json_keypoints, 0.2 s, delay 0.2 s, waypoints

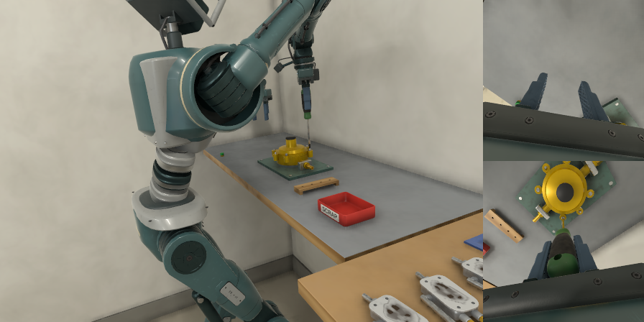R 455 29 217, 2 -1 -100, 56 83 0, 33. L 483 402 135, 0 0 -100, 50 -87 0, 50. Base. Camera -234 -866 380, 41 87 -29, 88 -45 -11
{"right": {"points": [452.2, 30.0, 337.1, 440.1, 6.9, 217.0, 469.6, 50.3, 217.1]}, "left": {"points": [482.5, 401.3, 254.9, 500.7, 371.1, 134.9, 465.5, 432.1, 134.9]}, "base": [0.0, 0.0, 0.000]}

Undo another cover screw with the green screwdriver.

{"right": {"points": [452.2, 29.5, 330.0, 450.5, 19.6, 210.0, 459.5, 37.4, 210.1]}, "left": {"points": [482.0, 400.4, 254.2, 500.2, 370.9, 134.1, 465.9, 431.4, 134.2]}, "base": [-0.1, 0.0, 0.000]}
